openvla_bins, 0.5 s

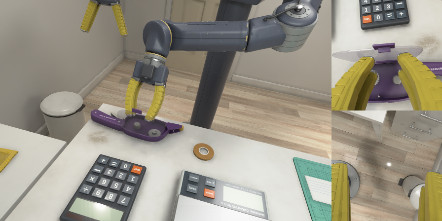R -220 -274 747, -12 94 32, -99 -11 -5, 110. L -74 18 596, -25 97 1, -96 -25 14, 36. Camera 468, 11 -78 -62

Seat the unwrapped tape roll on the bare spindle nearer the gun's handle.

128 128 128 128 128 128 255 122 145 117 128 128 128 80
